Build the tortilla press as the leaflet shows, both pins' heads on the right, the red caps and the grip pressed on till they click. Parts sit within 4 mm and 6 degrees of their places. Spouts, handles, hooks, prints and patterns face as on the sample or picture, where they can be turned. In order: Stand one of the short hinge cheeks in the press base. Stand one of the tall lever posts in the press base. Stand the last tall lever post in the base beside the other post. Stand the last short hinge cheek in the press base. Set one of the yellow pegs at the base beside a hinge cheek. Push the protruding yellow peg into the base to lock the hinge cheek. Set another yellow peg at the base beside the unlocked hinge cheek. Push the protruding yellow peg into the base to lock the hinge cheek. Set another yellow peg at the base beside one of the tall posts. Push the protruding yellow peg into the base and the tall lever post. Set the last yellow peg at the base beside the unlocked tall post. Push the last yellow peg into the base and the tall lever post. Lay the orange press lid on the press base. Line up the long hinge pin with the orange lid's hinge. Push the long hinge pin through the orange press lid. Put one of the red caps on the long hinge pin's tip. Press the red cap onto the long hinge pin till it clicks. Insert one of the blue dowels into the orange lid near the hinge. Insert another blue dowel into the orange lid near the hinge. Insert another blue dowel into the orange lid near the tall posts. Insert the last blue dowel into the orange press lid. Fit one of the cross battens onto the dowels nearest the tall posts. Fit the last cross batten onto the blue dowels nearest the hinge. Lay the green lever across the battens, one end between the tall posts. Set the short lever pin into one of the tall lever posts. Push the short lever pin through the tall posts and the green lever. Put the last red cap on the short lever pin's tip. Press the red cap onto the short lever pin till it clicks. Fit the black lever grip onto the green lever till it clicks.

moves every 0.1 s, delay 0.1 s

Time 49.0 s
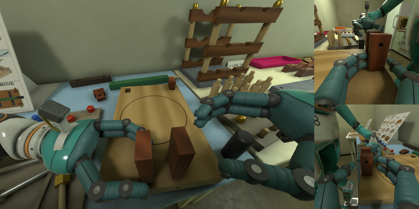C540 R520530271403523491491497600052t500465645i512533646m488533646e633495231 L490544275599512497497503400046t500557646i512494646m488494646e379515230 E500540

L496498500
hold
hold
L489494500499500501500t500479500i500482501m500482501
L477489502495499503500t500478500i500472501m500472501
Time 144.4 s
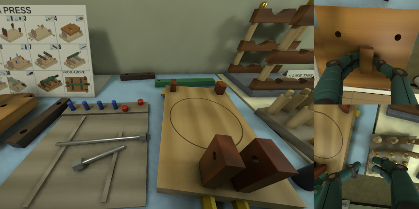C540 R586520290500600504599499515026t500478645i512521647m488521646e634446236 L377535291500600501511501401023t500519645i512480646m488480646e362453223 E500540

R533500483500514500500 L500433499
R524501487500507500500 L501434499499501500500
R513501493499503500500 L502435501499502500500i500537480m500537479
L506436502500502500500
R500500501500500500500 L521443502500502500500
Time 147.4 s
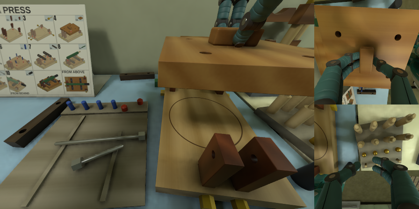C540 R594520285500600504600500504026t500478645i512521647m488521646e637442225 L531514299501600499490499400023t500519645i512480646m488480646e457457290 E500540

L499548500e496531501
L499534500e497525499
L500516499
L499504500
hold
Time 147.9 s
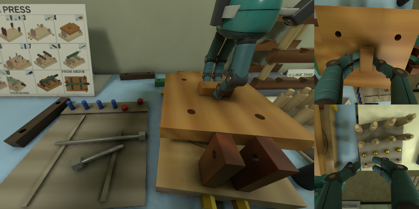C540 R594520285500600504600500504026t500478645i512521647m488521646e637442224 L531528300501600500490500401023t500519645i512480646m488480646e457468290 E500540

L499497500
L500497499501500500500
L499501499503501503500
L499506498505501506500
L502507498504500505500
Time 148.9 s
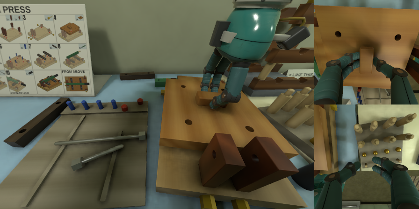C540 R594520285500600504600500504026t500478645i512521647m488521646e637442225 L531536299500600504489504401023t500519645i512480646m488480646e458471289 E500540

L499509500
L500508500
L500504499
hold
hold
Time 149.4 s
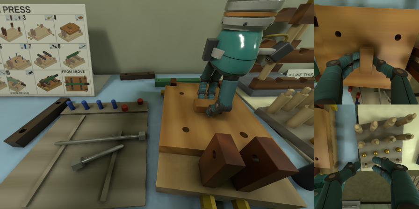C540 R594520285500600504600500504026t500478645i512521647m488521646e637442225 L531540299502600503489504401023t500519645i512480646m488480646e456474289 E500540

hold
Rt500501500i500499500 L500500500t500477490i500521492m500521492
Rt500504499i500496499m500497500 Lt500499500i500501500m500501500
Rt500501500i500499500m500500501 Lt500501500i500499500m500499500
R498500500t500504499i500497499m500497499 L499498500t500502500i500497500m500497500
R486502500500496500500t500500501i500499500m500499500 L499490500t500503500i500497500m500497500
R471503500500489499500t500502500i500498500m500498500 L497479499t500507500i500493500m500493500
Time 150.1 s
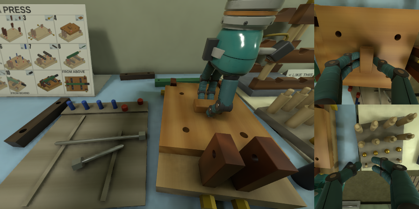C540 R592520285500600504600500507021t500481645i512518646m488519646e636443226 L530538299502600504489504401030t500523645i512477647m488477647e456473290 E500540

R457505500500476499500t500505498i500496499m500496499 L486471499500499500500t500508500
R450506500500464499500t500499500i500500501m500499500 L471470499500497500500t500506500e471481506
R450506500500458498500t500498501e486511543 L455479499500494500500e456485505
R454506500501457498500i500502501 L445489499500492500500
R457505500501457499500m500501501 L440495498499491500500
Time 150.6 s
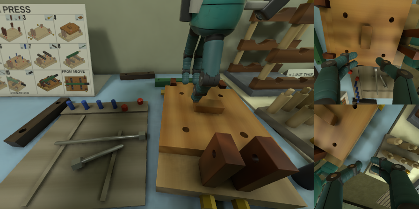C540 R567524285501600505575496566020t500480645i512518647m488518646e630449248 L512526298502600504497504400043t500530645i512470647m488471647e437466292 E500540

R460505499500456498500 L440496498499490500500
R463504500500456498500 L440497498500488500500
R465504500500457498500e476507532 L440497498500488501500
R466504500500457498500e474505530 L440497498499488501500
R466504499500456498500 L441496499499487500500
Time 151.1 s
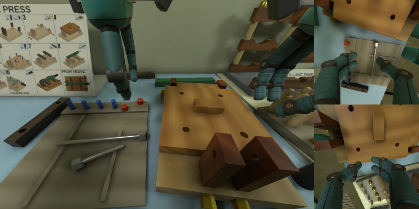C540 R545526285501600505494495600021t500480646i512518647m488518647e617455267 L476524297501600504521504402043t500530645i512470647m488470647e405465283 E500540

R467504500500456499500 L441496499499487500500
R468505500500457498500 L441497498500488500500
R468504500500457498500 L441497498500489500500e454486459
R468504500500456498500 L441496498500490500500e459483456
R468504499500456498500 L441495498499491500500
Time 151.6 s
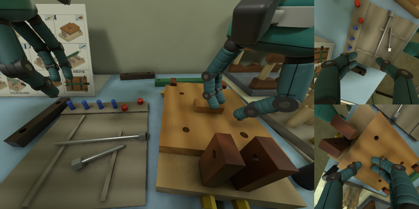C540 R527529286502600505422498563021t500480646i512518647m488518647e601458280 L443522296501600505541504409043t500530645i512470647m488470647e379458262 E500540

R468504499500457498500 L444495498499492500500
R468504500500457498500 L454496498500494500500
R468504500499456498500 L466497499
R468504500499456498500e466500512 L482498500500499501500
R467504500500456498500e466499510 L494499500
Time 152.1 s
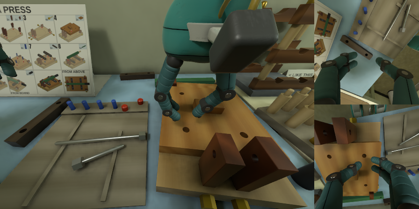C540 R509531286502600505401503485021t500480646i512518647m488518647e583460288 L424520295500600504548504412043t500530645i512470647m488470647e368453245 E500540

R466504500500456499500e465501508
R465504499500456499500
R464506499500456498500 L501500500
R462505500500456498500
R459505500499456498500
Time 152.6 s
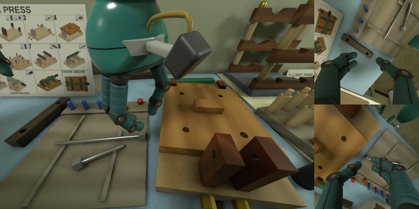C540 R491534286502600505438505422021t500480646i512518647m488518647e562462291 L424520295500600504548504412043t500530645i512470647m488470647e368453245 E500540

R456507499500456498500
R452511499500457498500
R452516500500460499500
R465523500500472499500
R481526500500486500500
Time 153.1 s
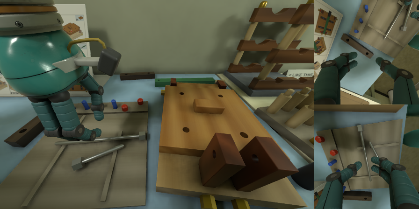C540 R467543286504600505507505400021t500480646i512518647m488518647e538467288 L424520295500600504548504412043t500530645i512470647m488470647e369453245 E500540

R492517501500495501500
R498505501
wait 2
R500500500500500500500
hold
L500501500
hold
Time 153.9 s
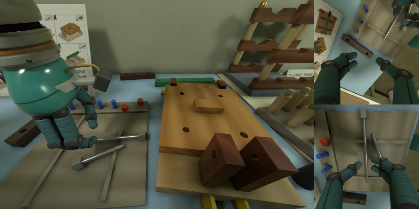C540 R466546286503600505510505401021t500480646i512518647m488518647e536470288 L424520295500600504548504412043t500530645i512470647m488470647e368453245 E500540

L500501500
hold
hold
hold
R501507501
R501514501
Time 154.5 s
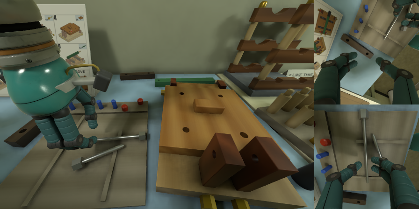C540 R466547287503600505510505401021t500480646i512518647m488518647e536471288 L424520295500600504548504412043t500530645i512470647m488470647e369453245 E500540

R500516501
R500513501
R500512500e498504499
R500512500
R500507501
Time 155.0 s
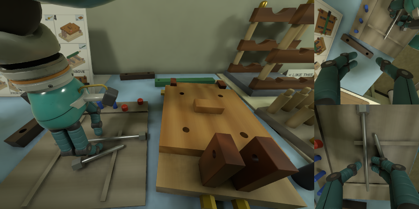C540 R466554287503600505510505401021t500480646i512518647m488518646e535474287 L424520295500600504548504412043t500530645i512470647m488470647e368453245 E500540

R500505501
Rm500501501
Ri500501501
Rt500505500i500497501m500498501
Rt500506500i500496501m500497501
Rt500506500m500497501
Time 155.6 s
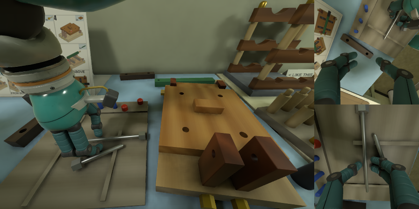C540 R466554287502600504510504401015t500484646i512516647m488516646e535475287 L424520295500600504548504412043t500530645i512470647m488470647e368453245 E500540

Rt500506499i500495500m500496500
Rt500506500i500495500m500496500
Rt500506500i500495500m500496500
Rt500505500i500495500
Rt500501499i500499500m500501500 L500500501
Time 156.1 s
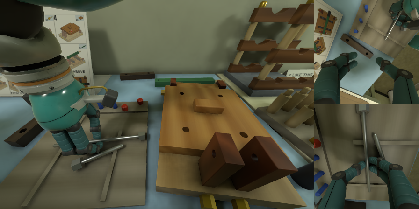C540 R466554287502600505510504401006t500490646i512512647m488513646e535475287 L424520295500600504548504412043t500530645i512470647m488470647e368453245 E500540

R501505501501500500500t500507496i500494497m500495498
Rt500514493i500490496m500490496
Rt500518491i500486495m500487495
R501504502i500487495
Rt500516492
hold
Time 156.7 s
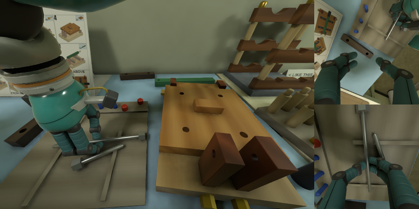C540 R466554287502600505510505401003t500492645i512511646m488512645e536475287 L424520295500600504548504412043t500530645i512470647m488470647e368453245 E500540

hold
R501494502
R501484503
R500476501
R500476500
R500485499
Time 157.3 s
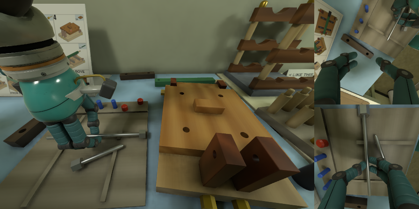C540 R466547287502600506510505401003t500492645i512512646m488512645e537470288 L424520295500600504548504412043t500530645i512470647m488470647e368453245 E500540

hold
hold
hold
R499506500t500510495i500492497m500492497
R498513500t500495504i500503503m500503503
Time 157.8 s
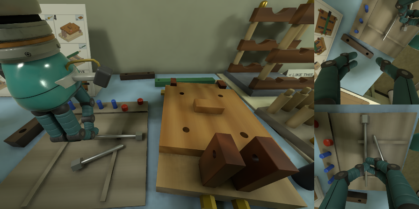C540 R466545287502600506510505401000t500499641i512505644m488506644e537470288 L424520295500600504548504412043t500530645i512470647m488470647e369453245 E500540

R498515500i500501503m500501503
R498514499t500496503i500499502m500500502
R499511499i500497501m500497501
R500508500t500504499i500497499m500497499
R500506500t500510495i500492496m500492496
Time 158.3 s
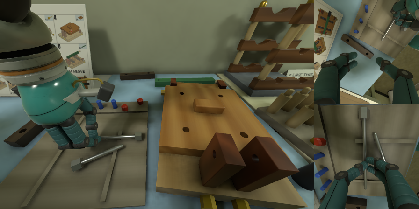C540 R465551287502600506510506401000t500496645i512506647m488507647e535473287 L424520295500600504548504412043t500530645i512470647m488470647e368453245 E500540

R500500499t500516491i500487493m500487493
hold
R500499500
Rt500513493
Rt500512493m500490495
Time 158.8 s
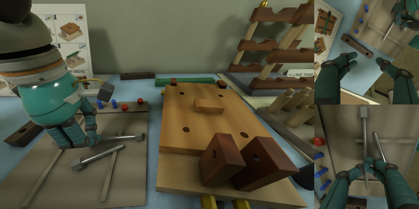C540 R465551287502600506510505401000t500500643i512504646m488504645e535473287 L424520295500600504548504412043t500530645i512470647m488470647e368453245 E500540

R502500501t500509494i500492495m500492496 L500500500
R506500501500501500500t500498499i500501499m500501499
R509500501t500485501i500512501m500511501
R509500502501501500500t500481502i500515502m500515502
R508502502m500513502
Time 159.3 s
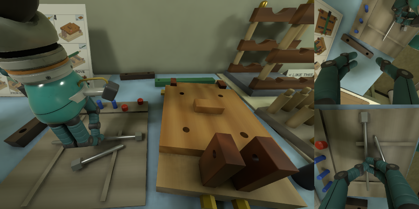C540 R468551287502600506509506401000t500492643i512509646m488509645e538473288 L424520295500600504548504412043t500530645i512470647m488470647e368453245 E500540

R507504501500501500500m500507501
R504508500
R502511500
R500509500t500500501i500500499
Rt500501501i500499500m500499500
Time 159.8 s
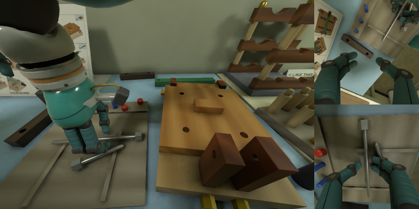C540 R470554288502600506508506400022t500480645i512518647m488518646e540475288 L424520295500600504548504412043t500530645i512470647m488470647e368453245 E500540

hold
Rt500501500
R500504501
Rt500506500i500496501m500496501
hold
Ri500496501
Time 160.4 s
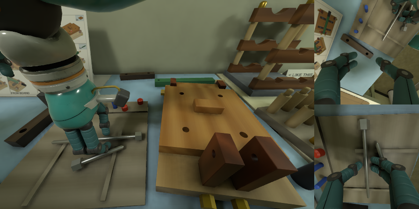C540 R470554287502600505508505400015t500484646i512516647m488516646e540475288 L424520295500600504548504412043t500530645i512470647m488470647e368453245 E500540

Rt500506500i500495500m500495500
Rt500506500i500494500m500495500
Rt500506500i500494500m500495500
Rt500500499i500498500m500499500
R500504502t500507496i500495498m500496498
Rt500514493i500490496m500491496
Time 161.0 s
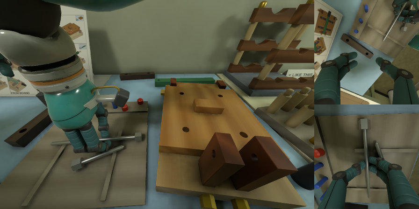C540 R470554287502600506508505400006t500489646i512512647m488512647e540475288 L424520295500600504548504412043t500530645i512470647m488470647e368453245 E500540

Rt500519490i500487494m500487494
Rt500518491
hold
Rt500516492i500487495
hold
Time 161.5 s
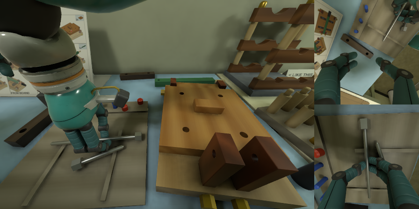C540 R470554288502600506508506400003t500491645i512511646m488511645e540475288 L424520295500600504548504412043t500530645i512470647m488470647e368453245 E500540

hold
R500496501
R500488502
R500479501
R501476500
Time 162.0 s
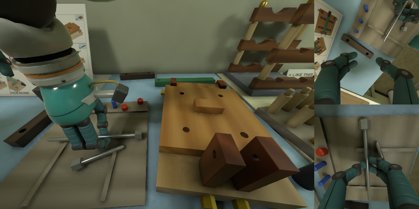C540 R470549288502600506508506400003t500491645i512511646m488511645e541472289 L424520295500600504548504412043t500530645i512470647m488470647e369453245 E500540

R501484499
hold
hold
hold
R492489500
R486476501
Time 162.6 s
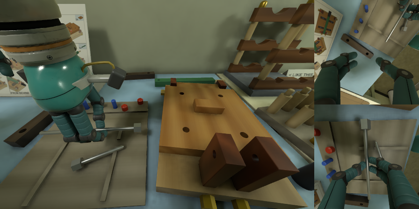C540 R470545288502600506508506400003t500491645i512511646m488511645e540469289 L424520295500600504548504412043t500530645i512470647m488470647e368453245 E500540

R489464504500501499500
R500459508e502473501
R524469514500502500500
R546485518500502500500
R556496518500502500500
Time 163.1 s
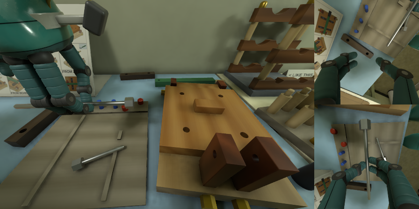C540 R476528293503600506505506400003t500491645i512511646m488511645e549459291 L424520295500600504548504412043t500530645i512470647m488470647e369453245 E500540

R557499518500503499500
R557500517500503499500e554495499
R557500517500503499500e553494495
R557501517500503499500e552496491
R557500518500503499500e550496487
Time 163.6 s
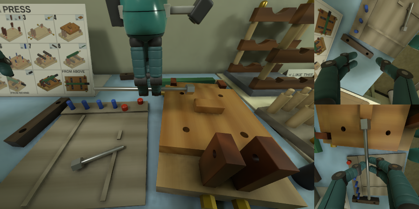C540 R505527301503600506500506400003t500491645i512511646m488511645e579457289 L424520295500600504548504412043t500530645i512470647m488470647e369452245 E500540

R557500518500503499500e548496484
R557500518500503499500e546496481
R557501517500502499500e543496479
R557500518501503499500i500486493
R557500517501503499500
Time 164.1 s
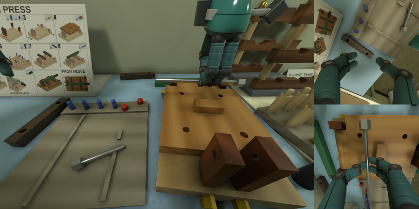C540 R536527311505600506495507400003t500491645i512511646m488511645e603455278 L424520295500600504548504412043t500530645i512470647m488470647e368453245 E500540

R557500517500503499500
R556500518500502499500
R556501517500502499500
R557505515500503499500e522497478
R556510513e519499479
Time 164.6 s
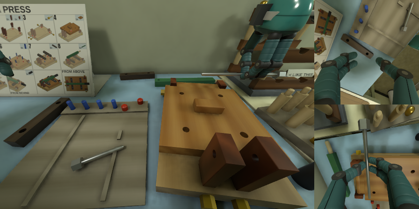C540 R568528320506600506490507401003t500491645i512511646m488511645e619454265 L424520295500600504548504412043t500530645i512470647m488470647e368453245 E500540

R550521511501502499500e514506484
R540532509e509512491
R525536507e502515499
R511529507e498514504
R502515505
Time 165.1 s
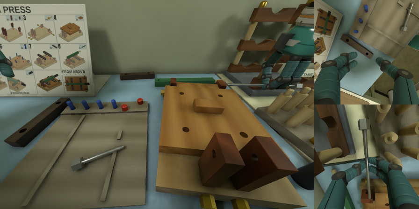C540 R589542325506600507488507401003t500491645i512511646m488511645e622460261 L424520295500600504548504412043t500530645i512470647m488470647e368453245 E500540

hold
hold
hold
R496499501500501502500
R492499502500502504500
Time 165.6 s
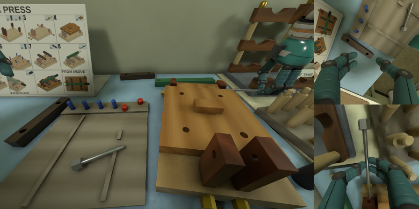C540 R589545326506600507487508401003t500491645i512511646m488511645e622461262 L424520295500600504548504412043t500530645i512470647m488470647e368453245 E500540

R490499502
R490499501
R489499501
R488500501
R488500502
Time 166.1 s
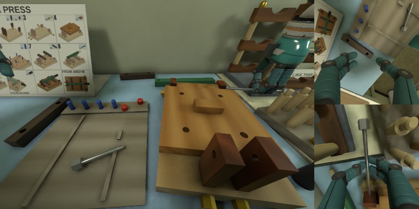C540 R583544326503600507486507401003t500491645i512510646m488511645e620462264 L424520295500600504548504412043t500530645i512470647m488470647e369453245 E500540

R488499502
R486499501
R485500501
R485500502
R484500502
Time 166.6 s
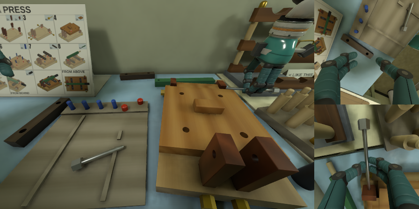C540 R576545327504600507486507401003t500491645i512510646m488511645e617463268 L424520295500600504548504412043t500530645i512470647m488470647e369453245 E500540

R484499501
R485499501
R491499501
hold
hold
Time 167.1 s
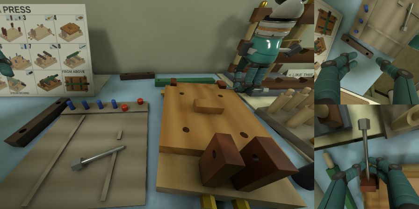C540 R569544328504600507486507401003t500491645i512510646m488511645e614464270 L424520295500600504548504412043t500530645i512470647m488470647e369453245 E500540

hold
Rt500508497i500493498m500494498
Rt500501500i500499500m500499500
Rt500499500i500502500m500502500
R500500500t500498500i500503500m500503500
Rt500497499i500504499m500504499
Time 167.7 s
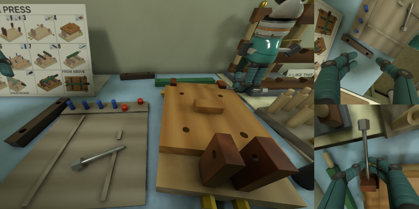C540 R569544328504600507486507401007t500489646i512512646m488513646e614464270 L424520295500600504548504412043t500530645i512470647m488470647e369453245 E500540

Rt500490499i500508500m500508500
Rt500482500i500516501m500516501
Rt500476500i500523501m500523501
Rt500473501i500527501m500528501
Rt500480500i500519500m500519500
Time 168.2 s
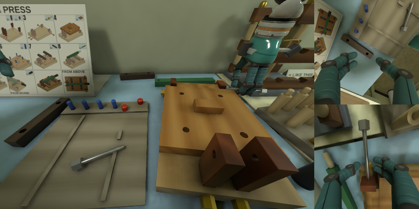C540 R569544328504600507486507401045t500469646i512530647m488531647e614464270 L424520295500600504548504412043t500530645i512470647m488470647e369453245 E500540

hold
Ri500504499
hold
Ri500501500
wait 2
R500495500
